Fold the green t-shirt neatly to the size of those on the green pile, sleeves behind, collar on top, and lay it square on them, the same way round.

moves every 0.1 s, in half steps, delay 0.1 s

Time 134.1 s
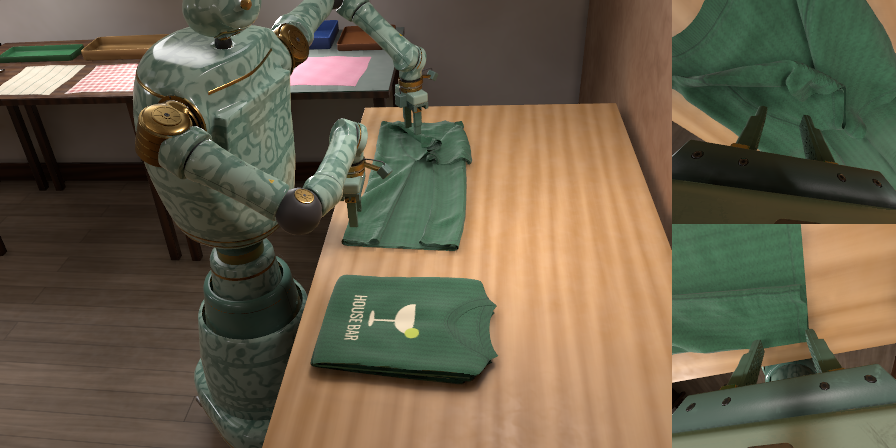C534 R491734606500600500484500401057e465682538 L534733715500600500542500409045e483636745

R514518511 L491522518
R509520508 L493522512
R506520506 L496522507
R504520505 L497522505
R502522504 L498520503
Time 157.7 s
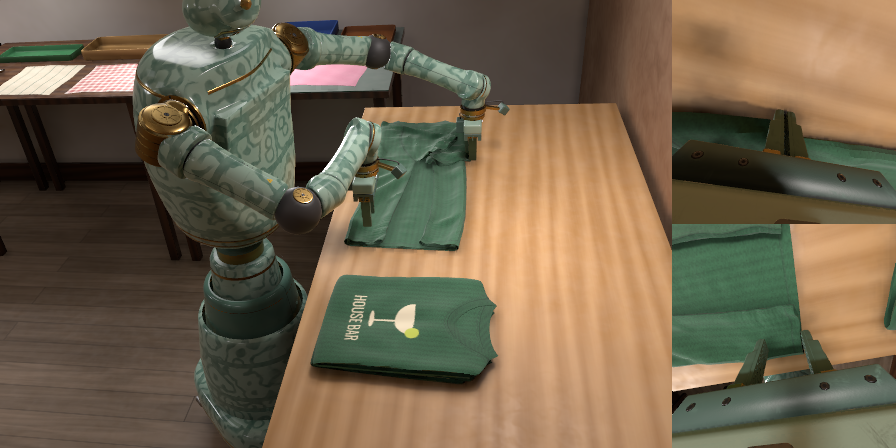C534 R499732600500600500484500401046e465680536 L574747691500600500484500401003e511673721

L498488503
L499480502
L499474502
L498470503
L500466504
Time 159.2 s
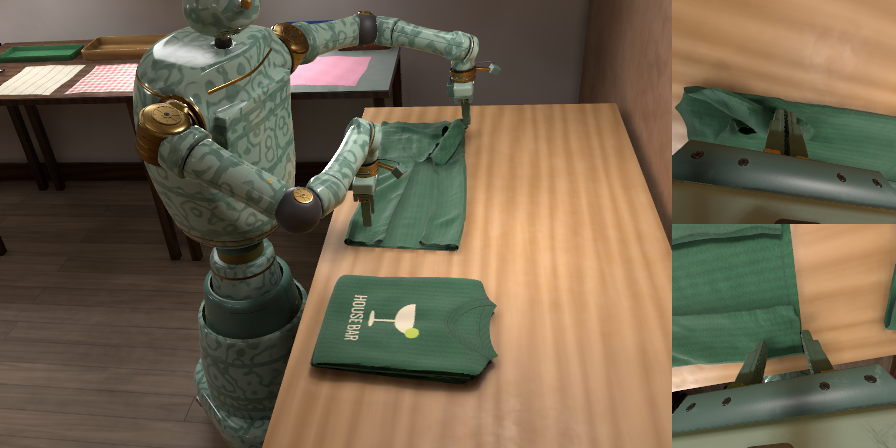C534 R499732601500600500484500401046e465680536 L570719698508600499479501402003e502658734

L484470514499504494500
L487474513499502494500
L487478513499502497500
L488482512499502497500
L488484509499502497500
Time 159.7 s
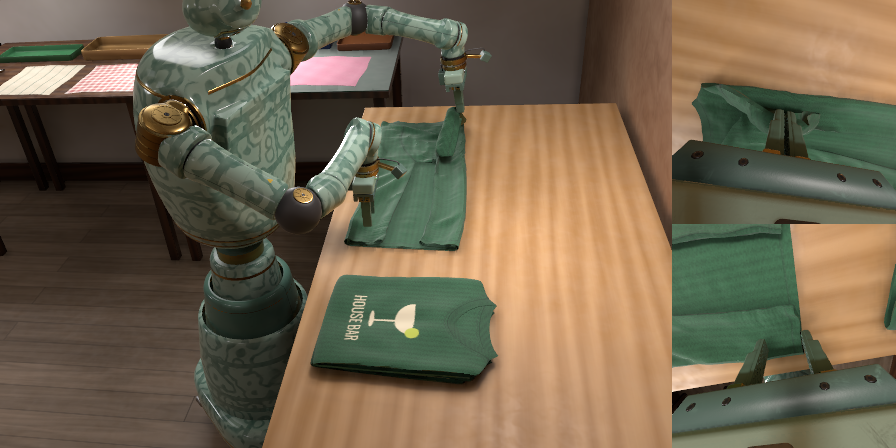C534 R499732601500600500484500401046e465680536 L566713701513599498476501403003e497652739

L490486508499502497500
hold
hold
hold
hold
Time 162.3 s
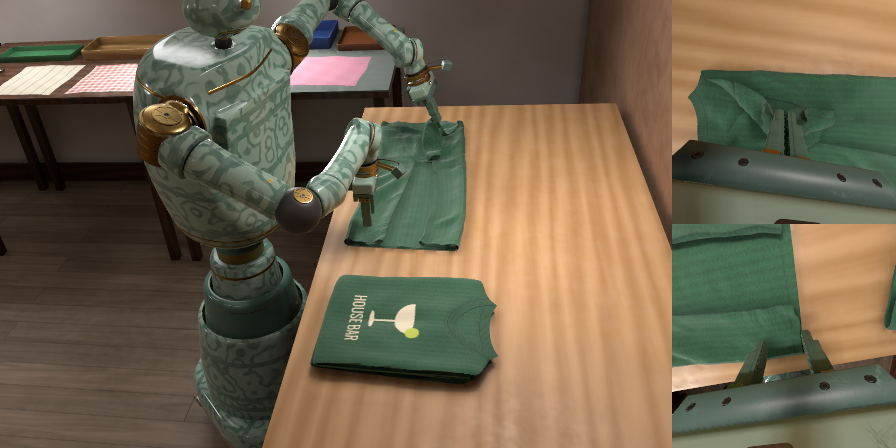C534 R499732601500600500484500401046e465681536 L551724709537593494470506405003e479637747

L469528512499504483500
L472526511498504485500
L475524510499504486500
L479520508500502488500
L482518506500502488500
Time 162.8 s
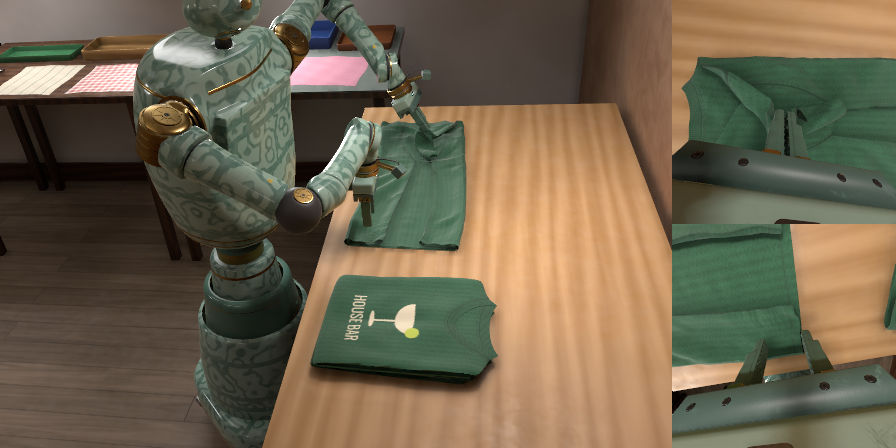C534 R499732601500600500484500401046e465681536 L543732713551586492468510406003e472636749

L484516507499502490500
L485514505498502492500
L488512504500502493500
L491510504501502494500
hold
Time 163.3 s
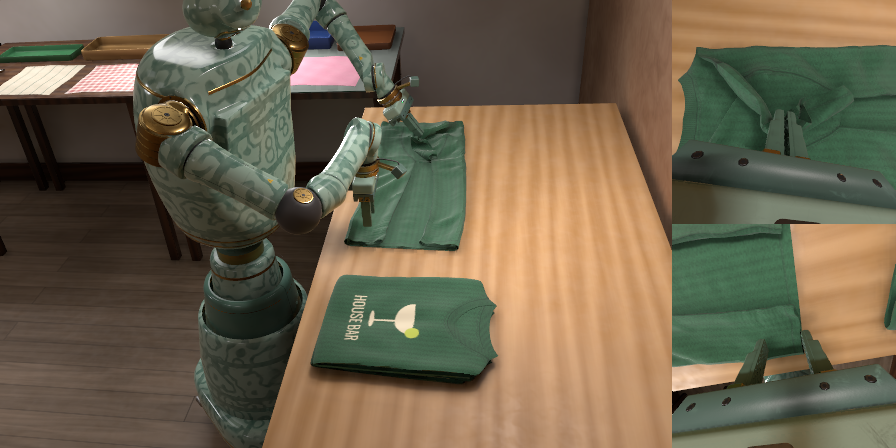C534 R499732601500600500484500401046e465681536 L540736714557581491468512406003e469640750

L497500501
hold
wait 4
L494504501
L492506502
L491504504
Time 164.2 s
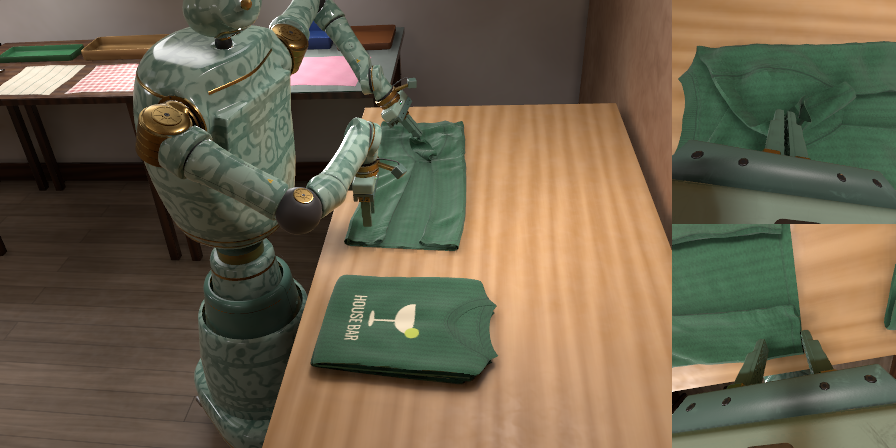C534 R499732601500600500484500401046e465681536 L539737714558581491468513406003e468640750

L492502502500500500512
L494502501499500502500
L496500500500500504522
L498498499
L498494499501500506504
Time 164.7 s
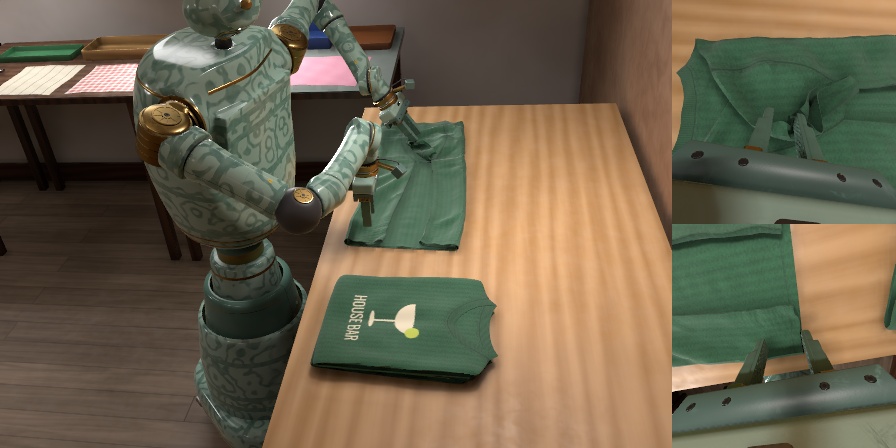C534 R499732601500600500484500401046e465681536 L537738715557582491468512406030e468639750

L499490502499496509500
L499486502499494513503
L498480499499492513500
L498474499498492515504
L499472502498490515500
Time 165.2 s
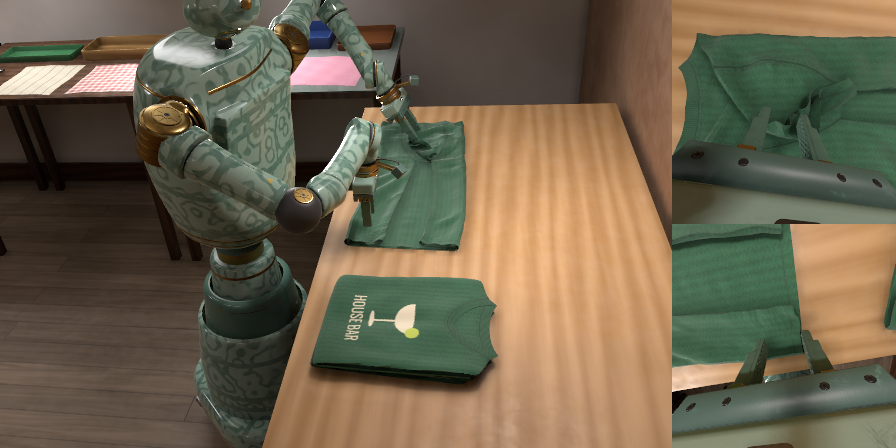C534 R499732601500600500484500401046e465681536 L537734715549587492471508405041e471633748

L499474502498492515504e504474493
L499478502499492513500e506480494
L500484500499492513503e511484493
L506492499499490516500e518494494
L511498497498488518503e526506492
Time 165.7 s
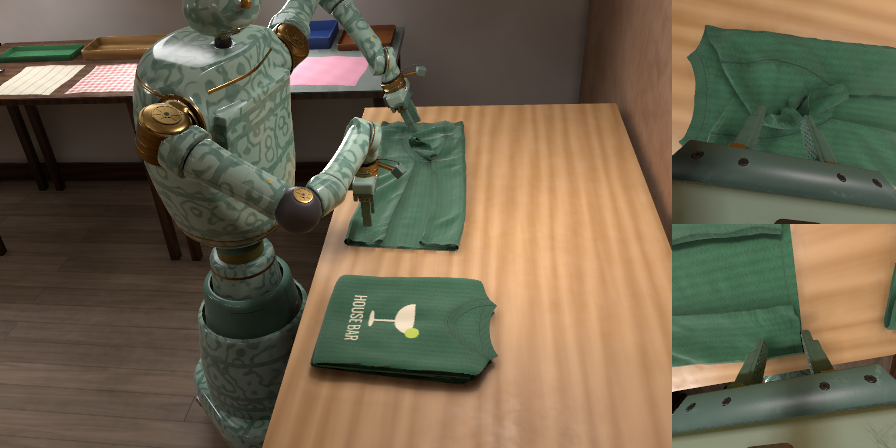C534 R499732601500600500484500401046e465680536 L537729715538592494477503403048e473628747

L520502494498486518500e528516496
L530502493501486517503
L536502491501486517500
L539502491499488516503
L538502488499488516500
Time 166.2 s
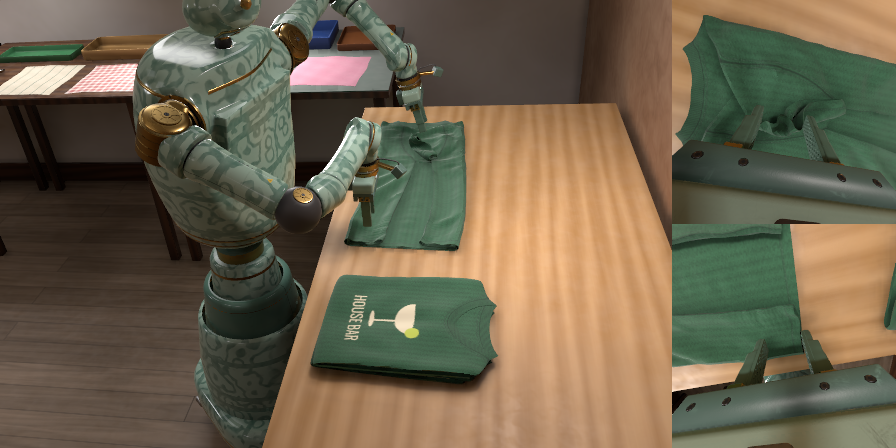C534 R499732601500600500484500401046e465680536 L544729713522598497490500401057e483635745

L535502489501486517503
L529504492501486517500
L522504495499488516500
L515508495501490514500
L509512496501492510500
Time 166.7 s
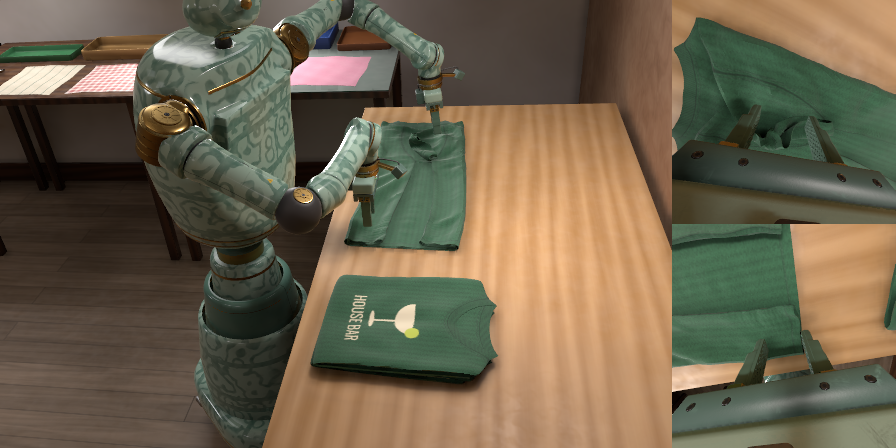C534 R499732601500600500484500401046e465680536 L552730711508600499500499400060e489645743

L507520497502494508500
L506524499502494508500
L504532498502494508500
L504536498502494508500
L501538498502494508500
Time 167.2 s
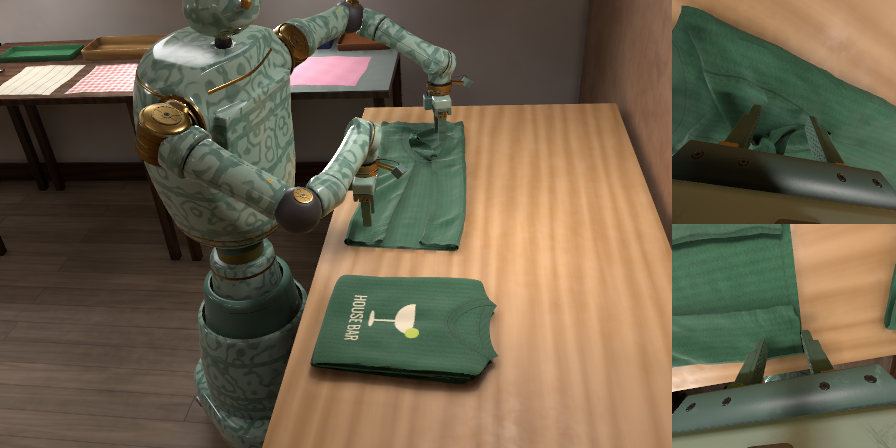C534 R499732601500600500484500401046e465680536 L554736710499600500507500400060e494653740

L500536500502494508500
L493524500
L484508499
L477500500
L476498501
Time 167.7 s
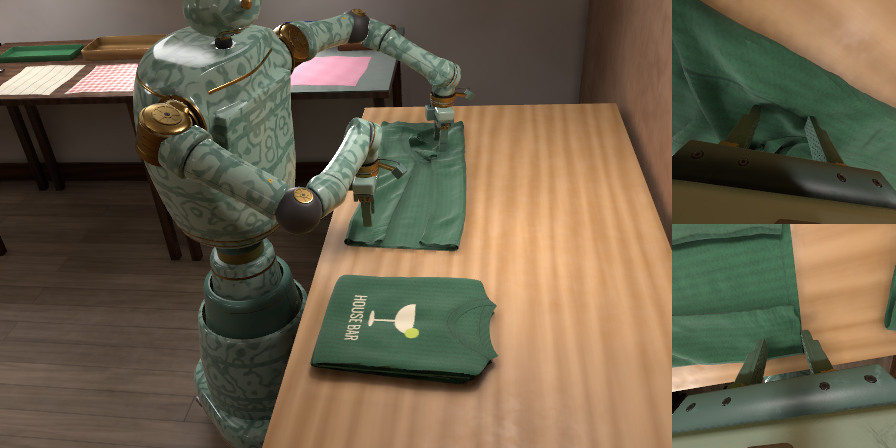C534 R499732601500600500484500401046e465680536 L552743710493600501510502401060e497659738

L476498501
L471500501
L468500499
L466498498
L463498499
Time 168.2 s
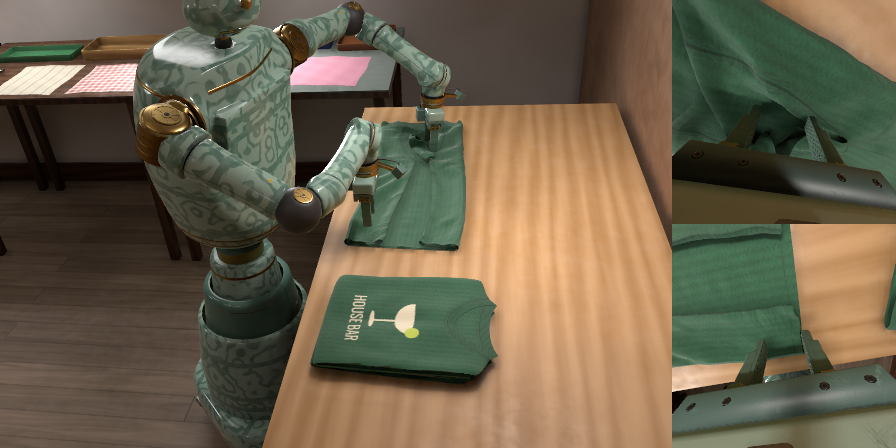C534 R499732601500600500484500401046e465680536 L545743710494600501510502401060e493652741

L461498499
L457500497
L457500497
L458498495499500502500
L456498494
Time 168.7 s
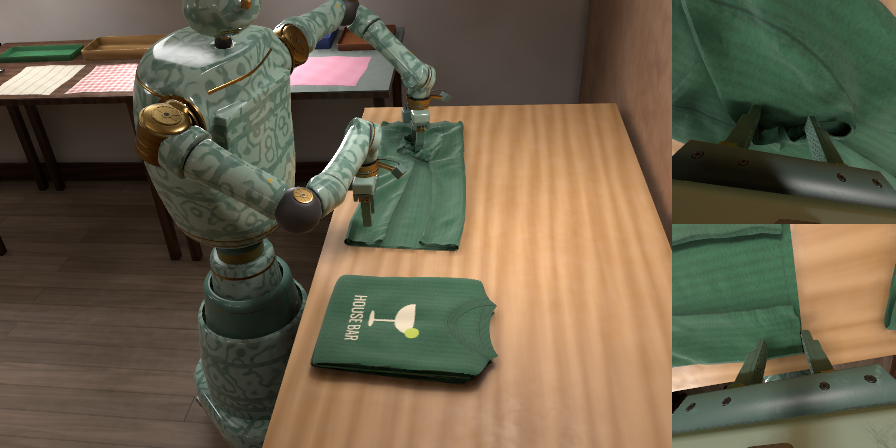C534 R499732601500600500484500401046e465680536 L535744709494600501510502401060e490647743

L458500493
L462498493
L465498492
L468500492
L471500489
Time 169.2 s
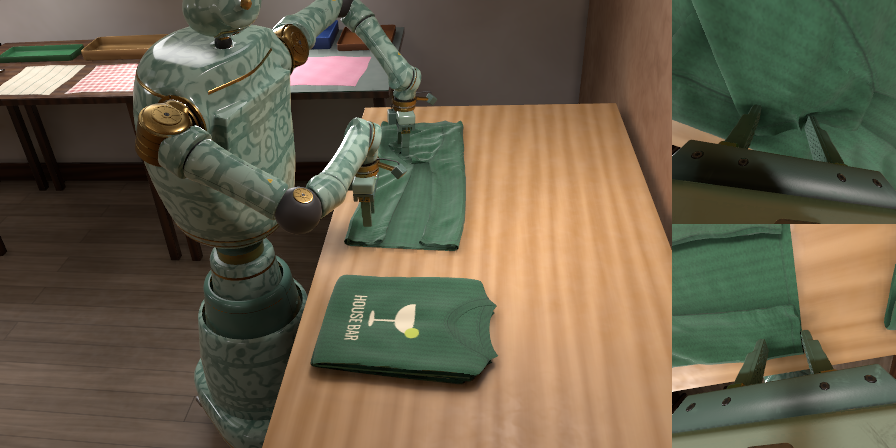C534 R499732601500600500484500401046e465680536 L525743708493600501510502401060e488641744

L477498488500500500497
L482494491500502500496
L485488491500504500500
L486482489500506500500
L488478488500506500500
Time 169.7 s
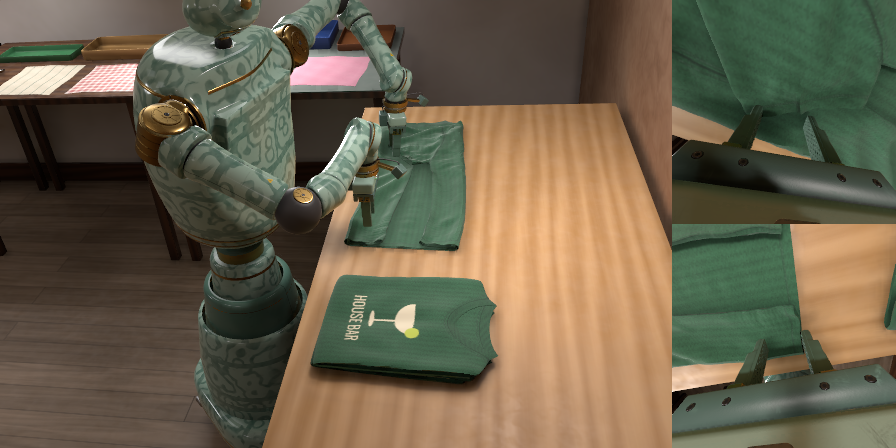C534 R499732601500600500484500401046e465680536 L519742705493600501508502400056e486638744

L490474489499506502500
L490472489
L491474492500504500500
L493478493500504500500
L495480492
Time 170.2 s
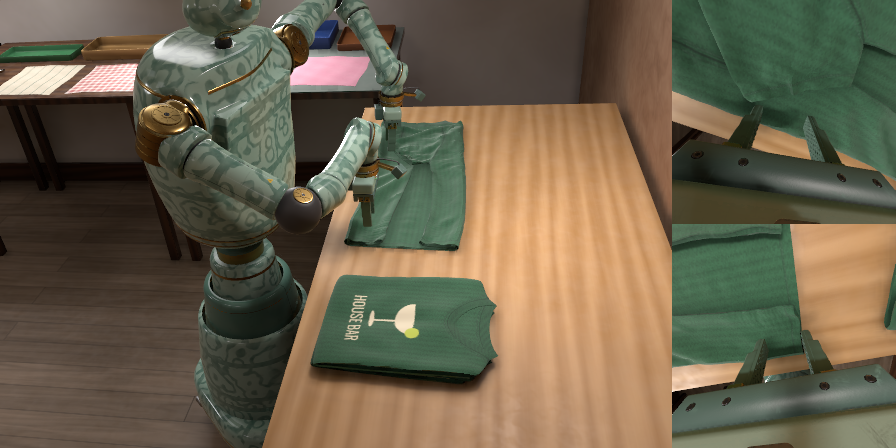C534 R499732601500600500484500401046e465680536 L516735702493600502504502400056e484634744

L497480493500502500500
L499482494500504500500
L499486494
L498492496
hold
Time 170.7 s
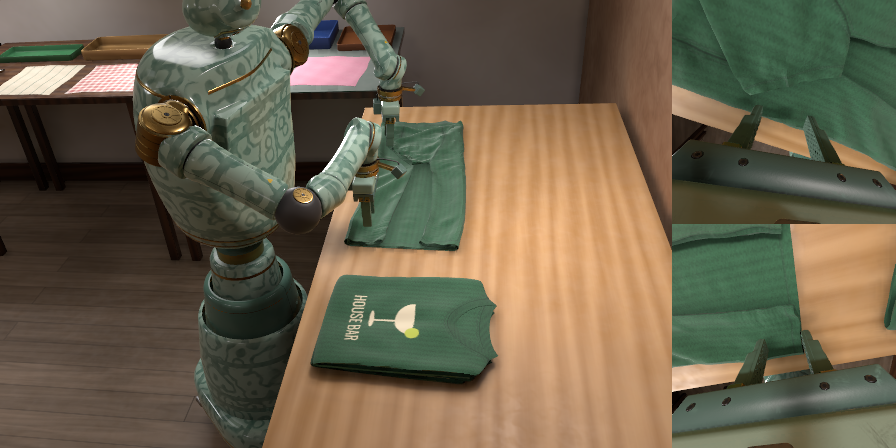C534 R499732601500600500484500401046e465680536 L516731701493600501501502400056e484632744

hold
L507498488
L517496475498502499497
L522496469
R497502501 L523496467501502498500
